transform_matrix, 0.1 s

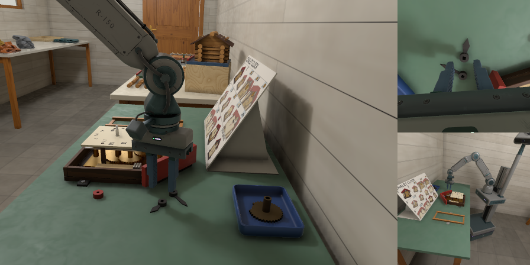R 589 -165 873, 1 0 -100, -73 69 -1, 32. Base. Camera 415 -680 1186, 41 84 -35, 91 -42 5
matrix: -0.686 -0.728 0.006 0.589 -0.728 0.686 -0.003 -0.165 -0.003 -0.006 -1.000 0.873; gripper: 0.032
base: 0.000 0.000 0.000

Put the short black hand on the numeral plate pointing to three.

matrix: -0.684 -0.729 0.005 0.589 -0.729 0.684 0.005 -0.165 -0.007 0.000 -1.000 0.864
